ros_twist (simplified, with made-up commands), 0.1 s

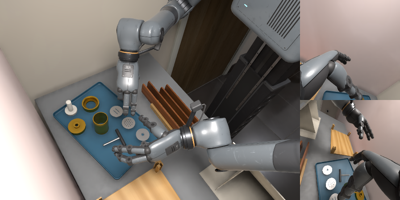R 508 -71 200, -1 0 -100, 50 87 -1, 96, tips 17 -13 122, 29 106 123, 6 107 125, -13 40 67. L 585 86 273, 47 -80 -37, -86 -51 1, 96, tips 17 13 122, 29 -106 123, 6 -107 125, -13 -40 67. Base. Camera 723 312 832, -35 -45 -82, -87 47 12

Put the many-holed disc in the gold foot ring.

right_twist: {linear: {x: 0.002, y: -0.003, z: -0.086}, angular: {x: 0.00, y: 0.00, z: 0.00}}
right_gripper: {position: 0.096}
right_thumb: {thumb_x: 0.000, thumb_y: 0.000, thumb_z: 0.000}
right_index: {index_x: 0.000, index_y: 0.000, index_z: 0.000}
right_middle: {middle_x: 0.000, middle_y: 0.000, middle_z: 0.000}
right_ring: {ring_x: 0.000, ring_y: 0.000, ring_z: 0.000}
left_twist: {linear: {x: 0.006, y: 0.004, z: -0.085}, angular: {x: 0.00, y: 0.00, z: 0.00}}
left_gripper: {position: 0.096}
left_thumb: {thumb_x: 0.000, thumb_y: 0.000, thumb_z: 0.000}
left_index: {index_x: 0.000, index_y: 0.000, index_z: 0.000}
left_middle: {middle_x: 0.000, middle_y: 0.000, middle_z: 0.000}
left_ring: {ring_x: 0.000, ring_y: 0.000, ring_z: 0.000}
cmd_vel: {linear: {x: 0.000, y: 0.000}, angular: {z: 0.00}}
